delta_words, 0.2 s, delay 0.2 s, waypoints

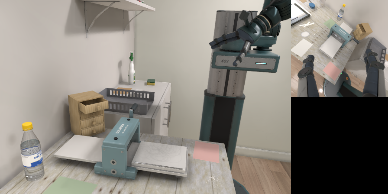R 266 84 738, -75 66 -4, -36 -36 86, 106, tips 0 -63 122, 10 62 123, -10 62 123. Camera 518, 1 32 95, 100 -3 0

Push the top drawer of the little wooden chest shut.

R left 19 down 9 away 9 close 16t500512500i500488500m500488500
